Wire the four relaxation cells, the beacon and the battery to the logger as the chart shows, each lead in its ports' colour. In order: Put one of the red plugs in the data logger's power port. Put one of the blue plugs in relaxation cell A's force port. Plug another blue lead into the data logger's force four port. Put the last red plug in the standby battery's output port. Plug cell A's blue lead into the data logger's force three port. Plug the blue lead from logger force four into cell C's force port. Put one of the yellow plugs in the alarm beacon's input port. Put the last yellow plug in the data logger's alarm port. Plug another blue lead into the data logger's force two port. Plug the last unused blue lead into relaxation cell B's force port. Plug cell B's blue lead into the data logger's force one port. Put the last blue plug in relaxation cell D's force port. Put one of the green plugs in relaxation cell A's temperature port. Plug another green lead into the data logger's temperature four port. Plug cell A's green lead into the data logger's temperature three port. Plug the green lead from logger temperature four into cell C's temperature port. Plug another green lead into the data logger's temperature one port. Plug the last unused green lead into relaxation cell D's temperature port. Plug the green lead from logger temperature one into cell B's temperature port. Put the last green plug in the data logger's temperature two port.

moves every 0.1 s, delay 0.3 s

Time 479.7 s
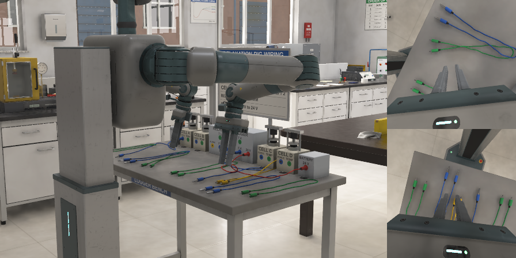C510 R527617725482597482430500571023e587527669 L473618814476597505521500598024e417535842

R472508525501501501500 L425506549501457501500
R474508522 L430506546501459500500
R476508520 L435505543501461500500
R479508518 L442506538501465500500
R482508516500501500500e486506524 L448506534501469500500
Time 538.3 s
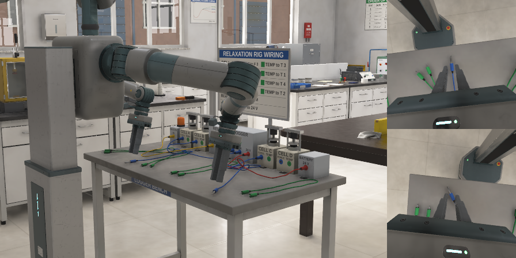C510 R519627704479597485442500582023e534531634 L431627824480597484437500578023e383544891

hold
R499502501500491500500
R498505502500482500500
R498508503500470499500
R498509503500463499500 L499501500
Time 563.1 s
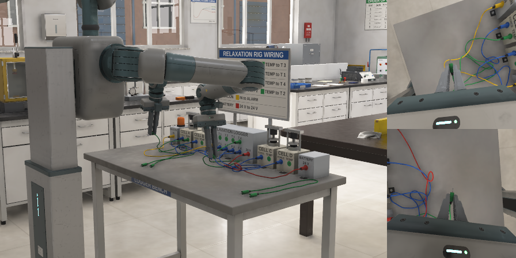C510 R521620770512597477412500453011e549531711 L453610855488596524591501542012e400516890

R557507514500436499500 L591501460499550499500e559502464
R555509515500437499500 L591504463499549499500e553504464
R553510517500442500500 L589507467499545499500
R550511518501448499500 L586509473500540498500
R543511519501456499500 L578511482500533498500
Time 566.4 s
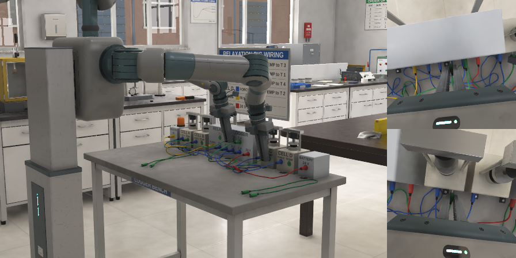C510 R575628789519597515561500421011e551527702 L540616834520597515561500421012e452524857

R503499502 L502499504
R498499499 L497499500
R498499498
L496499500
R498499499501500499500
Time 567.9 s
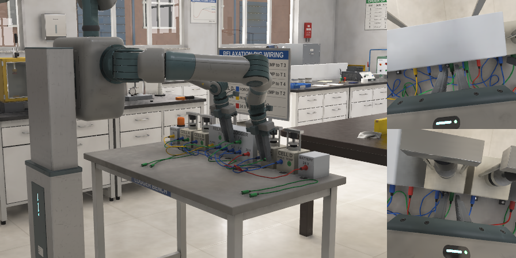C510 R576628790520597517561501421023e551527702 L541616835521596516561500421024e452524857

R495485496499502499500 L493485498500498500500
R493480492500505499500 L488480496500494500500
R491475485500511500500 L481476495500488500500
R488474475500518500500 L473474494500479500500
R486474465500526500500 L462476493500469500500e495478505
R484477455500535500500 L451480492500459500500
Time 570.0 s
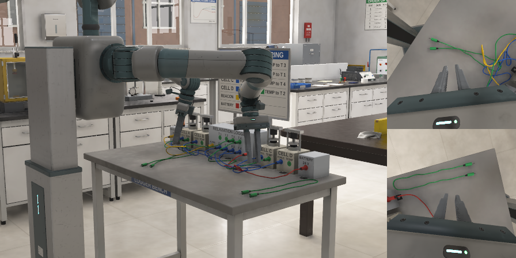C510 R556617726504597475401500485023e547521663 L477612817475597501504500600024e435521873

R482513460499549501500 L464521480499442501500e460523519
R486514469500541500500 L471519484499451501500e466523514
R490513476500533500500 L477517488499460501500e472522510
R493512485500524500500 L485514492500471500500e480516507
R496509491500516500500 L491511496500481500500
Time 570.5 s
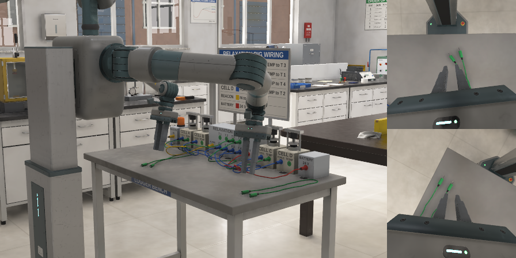C510 R547622706484597480420500560023e539525643 L459621807484597480423500564024e419530883

R498506496500509500500 L496506498500489500500
hold
hold
hold
hold
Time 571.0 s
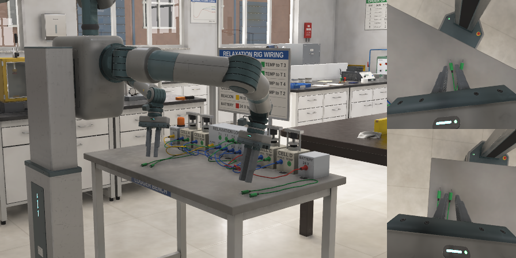C510 R545627699478597486444500583023e535526635 L453627803493597475404500529024e410536886

R498498500
hold
L499500500
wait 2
R499509501 L500510500500499500500
R499518502500499500500 L500519500500498500500
R499525502 L500525500
R499524502 L499525500
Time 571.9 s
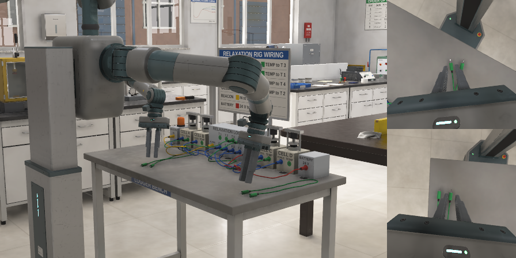C510 R545627699478597486445500584023e534526635 L453627803493597475404500527024e410536886

R499518501 L499519501
R498512500 L498513500
hold
hold
R499500500
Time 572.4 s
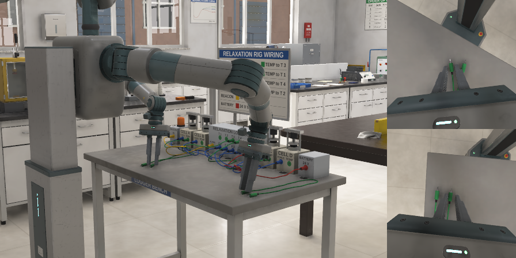C510 R545636700478597486445499583023e536529638 L454636803493597475403500525024e410543885

R499500500500500500477 L499501500500500500477
hold
hold
hold
hold
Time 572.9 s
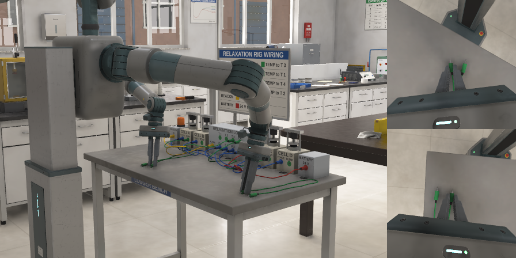C510 R545637700478597486445499583011e536530639 L454637803494597475403500525012e410544884

hold
R499497500 L498498500
R499494501500499499500 L498496500500501500500
R500490502500496499500 L498490501500504500500
R500485503500492500500 L500484501500509500500e508485500
R502480506499485500500e506492509 L502477503500517500500e514476499
R504477510499478500500e509489514 L505472504500526500500
R508475517499470500500 L510467507500536500500
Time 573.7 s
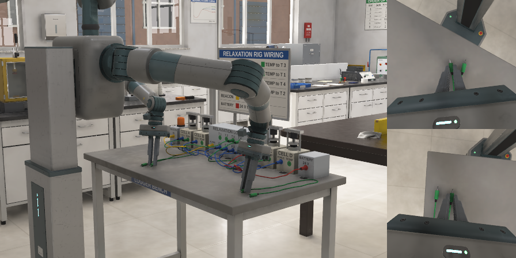C510 R545636700479597486443500582011e536530638 L454635803493597475404500527012e410543884

R512474523500463500500 L515464511500545500500
R516475530500455500500 L523462516500554500500
R518477535500448500500 L529463520500562500500
R521481539500443500500 L535467523500567500500
R522485541500441500500e517491544 L538471526500570501500
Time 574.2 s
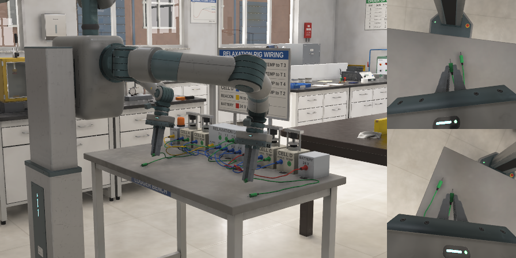C510 R548627706485597479417500556011e539526644 L458624806483597481425500566012e418532883

R523489542500440499500 L540477528500571501500e537478475
R524491543500440499500 L543481529500572500500e532479476
R524494544500440499500 L544486530500572500500e526482480
R525497544500440499500 L545490531500572499500e519487484
R525499544500439499500 L546493532501572499500e514489488
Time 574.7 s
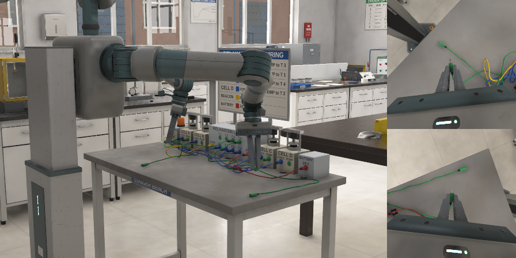C510 R557621722505597475402500480011e546523659 L472612816474597502508500600012e433521875

R525503543500439500500 L545497532501572499500e507491493
R526504542500439500500 L546500532501573500500e503494497
R527506541500440500500 L545503531501572500500e496497503
R528507540501441499500 L546505531500571500500e493499506
R527510539501442499500 L544509531500569499500e488502510
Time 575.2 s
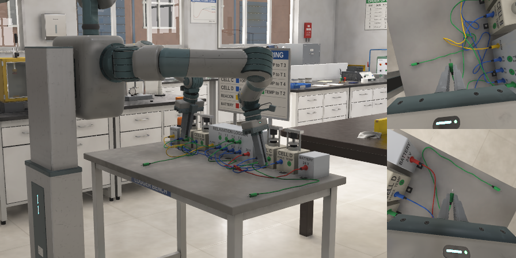C510 R567620737521597485443500418011e549520670 L489609827486597521583500556012e441515868

R527511536501447499500 L542510530500563499500
R526511533501453499500 L538512528500556499500
R525509528501461499500 L533511525501546499500
R523507523501469499500 L528510522501537499500
R519505518500478499500 L523506518501527499500
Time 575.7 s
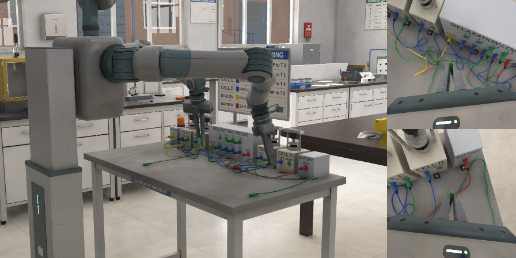C510 R579625755524597506526500403011e550521674 L509612841511597523590500456012e438514870

R515503514500485499500 L518504515500518499500
R510501510 L513502511500510499500
R507500507 L508501507
hold
hold
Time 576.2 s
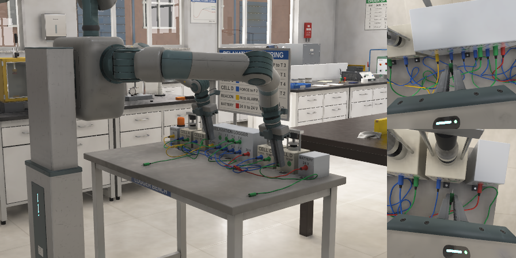C510 R588628763521597515559500419011e550524679 L520616848520597516563500422012e436517872

hold
R499498500500499500500
hold
hold
R498499500
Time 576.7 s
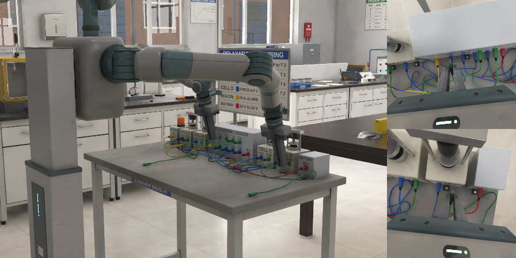C510 R589628764521597516561500420011e551524681 L522616850521597516561500421012e436518872

L499499501
R502499502e501498509 L502499503
R507499504e501499512 L506498506
R509499506e501501513 L508498507
R509499506 L509499507
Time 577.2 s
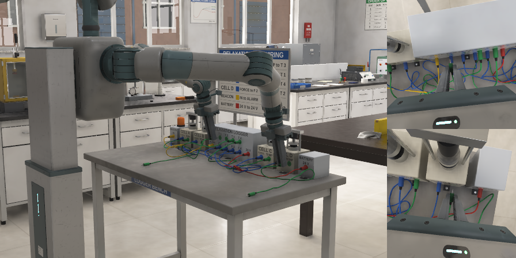C510 R589628764520597516561500421011e551524681 L522616850521597516561500421012e436518872

R508499508 L509499507
R509498508 L509499508
R511499509 L510499510
R512499509 L511499511
R510499508 L509499510
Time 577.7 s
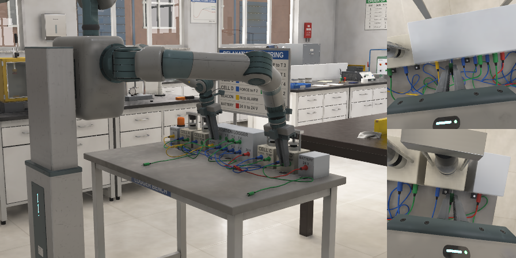C510 R593628766520597516561500421011e551524684 L525616852520597516561500421012e438519871

hold
R505499504 L503499505
R498499499 L497499500
R497499498 L496499500
hold
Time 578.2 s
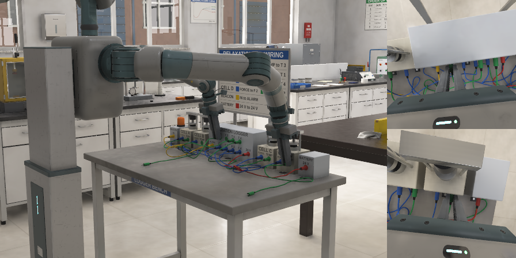C510 R595628768519597515561500421011e551525688 L527616853519597515561500421012e439520870

hold
hold
R498498499500500500512 L497498501500500500512
hold
hold
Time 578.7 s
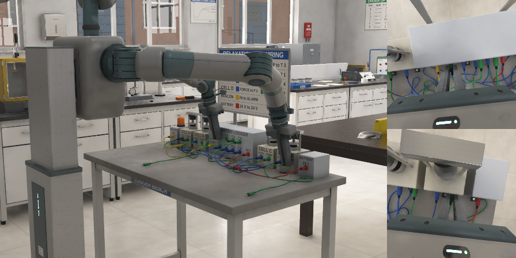C510 R595628768520597516561500421011e551525686 L527616853521597516561500421012e438520871

R498496500 L497497499
R497493499 L497493498
R494486497500502500500 L494486496500498500500
R491479494500504500500 L490479494500496500500
R485473488500510500500 L481473488500489500500
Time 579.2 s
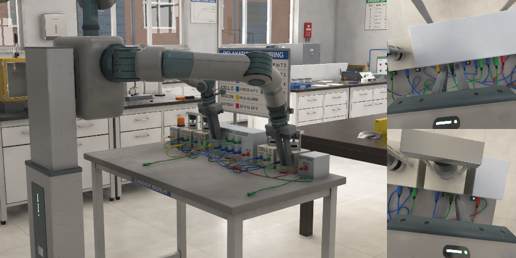C510 R594628768520597516561500421023e551525686 L527616854521597516561500421024e438519871

R479470481500518499500 L472471482500481500500
R470472470500529500500 L460474474500469500500e498475499
R464476460500539500500 L450481469500458500500e501480497
R461483453500549501500e495498473 L443491466500448500500e502504499
R461490450499555500500e496505476 L440499466500440501500e503523500
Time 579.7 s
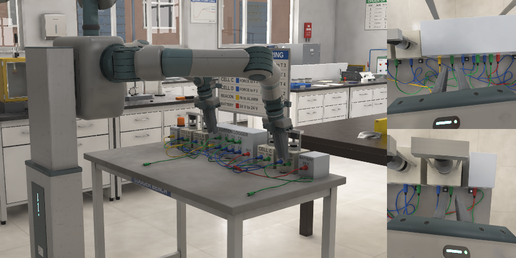C510 R590619763523596513551500414023e551520680 L521607849519597518571500430024e436513872

R463496448499560500500e496508480 L440505467500436501500e506527498
R465499448499562500500e497508483 L440509469500433501500
R466502446500563500500e496507482 L439512468500432500500
R466504444500564501500e495508480 L438514468500431500500
R466506443499565501500e494507477 L437517467500430501500
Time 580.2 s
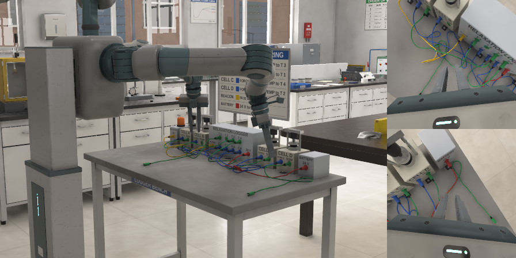C510 R575614744526597496483501401023e549518669 L499605836501597526600499497024e436513872

R467507443499566501500 L438518469499429501500
R468508442499567501500 L438520469499429501500
R468510442499567500500 L437523469499428501500e470528519
R470512442499567500500 L439524470500428501500e463531521
R472514446499564500500 L444524473500430501500e459529521
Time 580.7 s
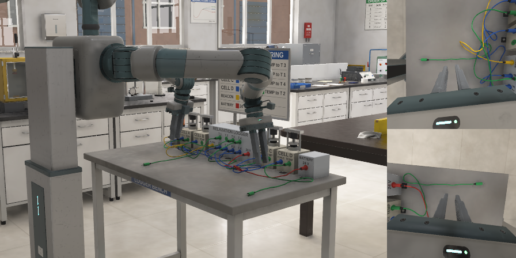C510 R562617722512597478413500452023e546521659 L475611823480597515560499580024e434522873

R476515453500559500500 L451524476500436501500
R481516462500551500500 L461523481499445501500
R487515472500541500500 L470521486499456501500
R492513482500529500500 L481517492499468500500
R495510491500519500500 L489513495500479500500
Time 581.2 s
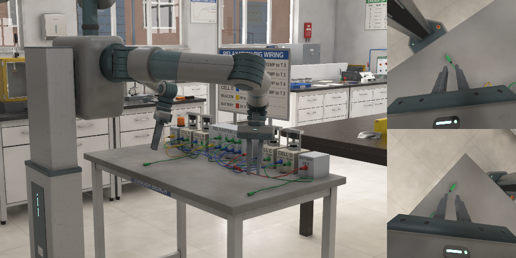C510 R552622702492597476405500530023e538525642 L455620813476597495477500597024e420534882

R497506496
L497503499
hold
hold
hold
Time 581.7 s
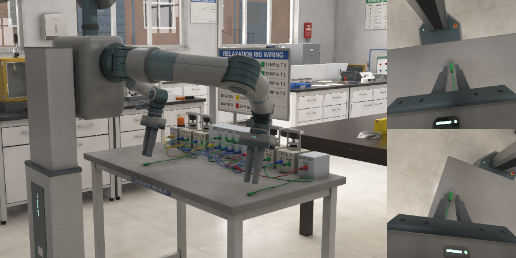C510 R549627695483597481425500566023e534527634 L447627809480597484437500577024e409542885

R498508501500502500500 L499509500
R498518502500503500500 L500519500
R498524501e507506512 L500525500
R499524501500502500500 L500525501
R499518501 L499519501
R499512500 L498513500
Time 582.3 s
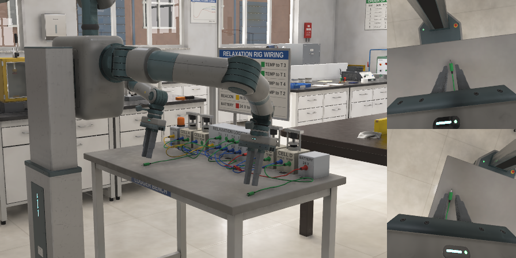C510 R549629695483597481427500568023e534527635 L447629809480597484436500577024e409543885

hold
hold
hold
R499499501500500500477 L499501500500500500477
hold
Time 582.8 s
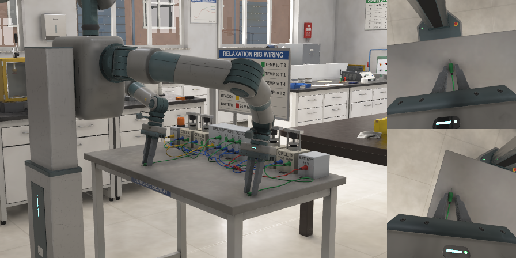C510 R549637695482597482428500569023e536529637 L447637809480597484436500577024e409548884

hold
hold
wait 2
R499495500 L498499501
R498491501500499500500 L498496501e502494501
R498483504500496500500 L499491502500503500500
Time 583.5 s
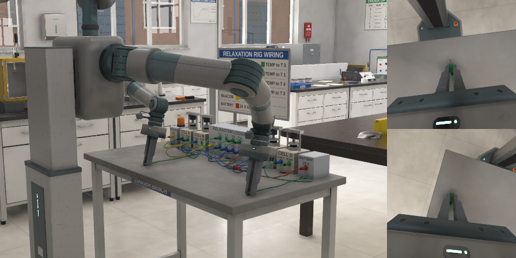C510 R549637695482597482428500569011e536529638 L447637809480597484437500577011e409548884

R496476509500492500500 L501485503500508500500
R493469518499486500500 L504479507500515500500
R491464529500480500500 L507476512500522500500
R487463544500472500500 L511474520500530500500
R484464557500465500500e525488550 L516475526500537500500
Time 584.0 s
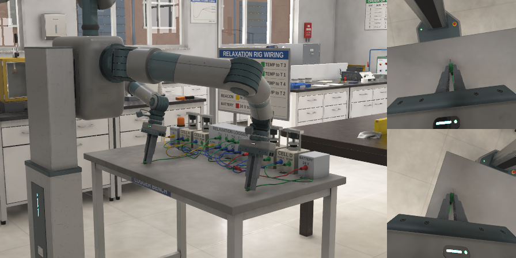C510 R549632696483597481424500565011e536528637 L448634810479597485440500580011e410546884

R480467569499458500500 L521476533500545500500
R478470578499452500500 L524479539500551500500
R477474583500447500500 L526483542500556501500
R476478587500445500500e522490592 L528486544500559500500e518475493
R476482589500444500500e516489593 L529489545501560500500
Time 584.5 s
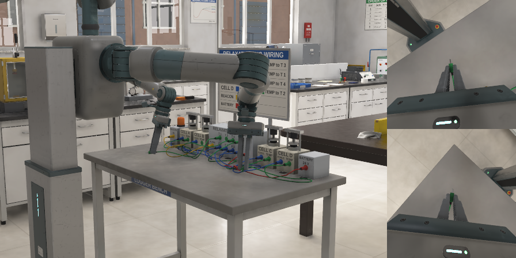C510 R543618717493597475404500526011e543524651 L454625819475597496483500599011e416536883

R476485590500444500500e509489595 L530492545501560500500
R477488590500444500500e502492591 L531495545501560500500
R478491591501444500500e496493586 L531497545500560500500
R478494591501444500500e491496581 L531500544500560500500
R479495592501444500500e487496576 L532501544500560499500
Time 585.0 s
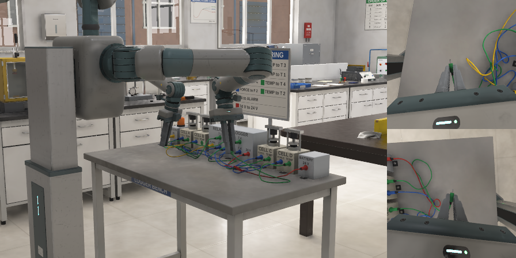C510 R535611748511596476409500459011e551520687 L464620835478597514553500585011e422527881

R480498592501444500500e484497570 L532504543501560499500
R481500592501444500500e482499564 L533506543501560499500
R484503592501445500500e480501559 L533507542501559499500
R486505591501446500500 L533509540501557500500e484497508
R491508587501451500500 L533511537501553500500e488500506
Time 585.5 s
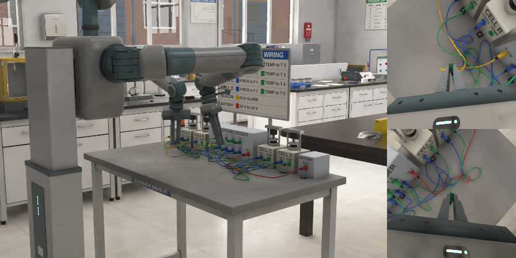C510 R527609785524597490464499407011e548517720 L477621853495597525598500518011e419521883

R495509581502456500500 L532511534501547499500e494501503
R502512571502464500500 L529511528501539499500
R509512560502471500500 L526509524501531499500
R515510546501480500500 L522506519500522499500
R518508534501487500500 L518503514500515500500
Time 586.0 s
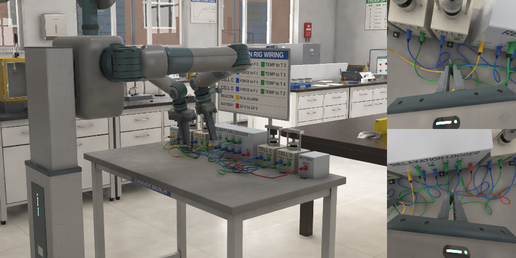C510 R522612824524597509539499408011e539518742 L492626870515597521580500440011e413520886

R518505522501493500500 L513501509
R514503513 L509499505
hold
R504499501
L500499499500500499500
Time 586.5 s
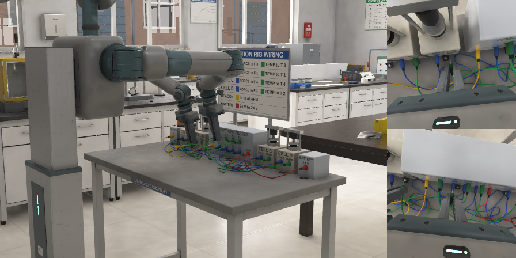C510 R527616841520597515561499420011e533523752 L500628877520597516562500421011e413522886

R501499499501500500500
hold
R500499498
hold
hold
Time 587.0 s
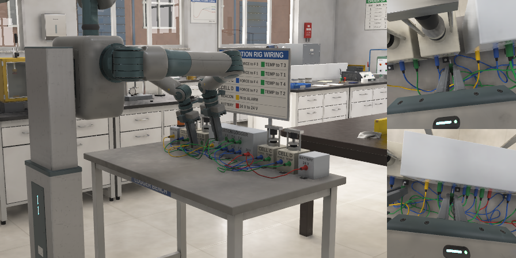C510 R529616842520597516561500421011e533524752 L501628878521596516561499421011e414522886

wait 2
R501499498 L500498497
hold
L501498497
R500499498
hold
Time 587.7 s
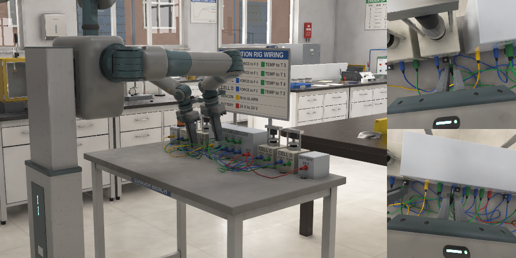C510 R529616842520597516561500421011e533524752 L501628877521596516561499421011e413522886

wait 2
R504499501 L503499502
R509499503500500499500 L507499504
R511500504 L510499506
R510500505 L510499506
R510499506 L510499506
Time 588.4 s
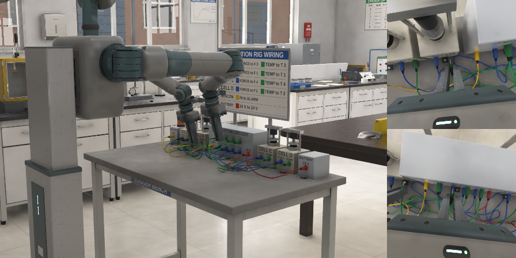C510 R530616842520597516561500421011e533524752 L501628877521596516561499421011e414522885

R511498507 L510498507
R513498507 L510499509501500500500
R513498507 L511499509
R512498506 L509499508
R510498505 L507499507
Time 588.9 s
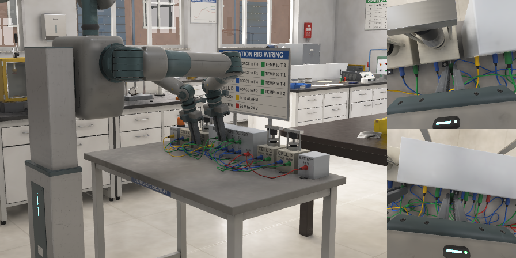C510 R533617844520597515561500421011e532525753 L505628880521597515561499421011e416523884

R504498501 L503499503
R500498497 L497499498
R499498497 L496499498
hold
hold
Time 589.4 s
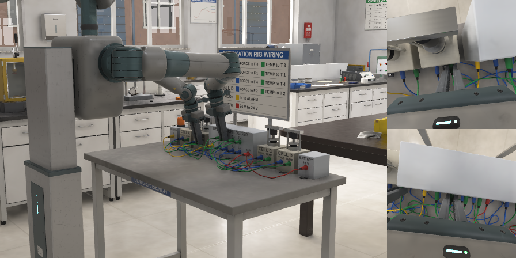C510 R535617845519597515561500421011e531526755 L506628881520597515561500421011e418524883

R500498497 L497498498
hold
hold
R500498497500500500512 L497498498500500501512
hold
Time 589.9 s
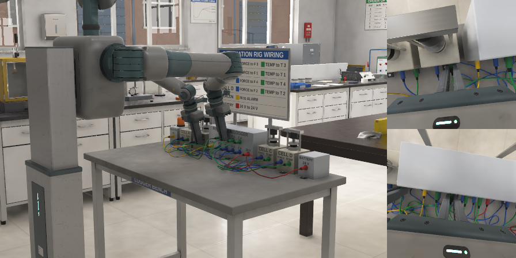C510 R535617845520597516561500421011e532525754 L506628881522596516561499421011e417523884

hold
hold
R499496498 L499496498
R497491497 L498491497
R492480493 L493480493
R484467487 L485468487
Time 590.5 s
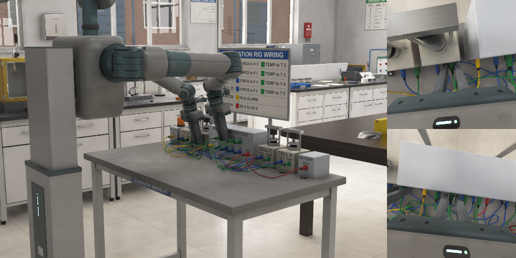C510 R534616845520597516561500421023e532525753 L505628881521596516561500421023e417523884

R475459480 L475459480
R466457472 L466457473e475470509
R459460468500500500513 L460460468500500500513e472471509
R455465464 L455465464e472474508
R453471462500500500518 L452471463500500500527e472479507
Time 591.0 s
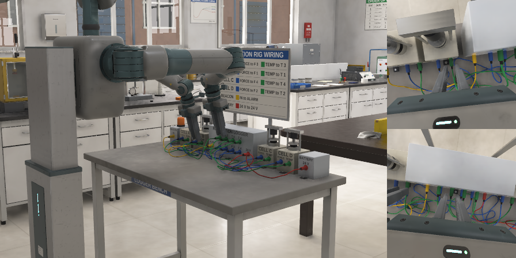C510 R531608842520597516561500421023e534519750 L502620878521596516561500421023e413517886

R454476462 L452476463
R459482466499500500513 L458482467500500501514
R468487474 L468487474
R479492483 L479492483
R489497490
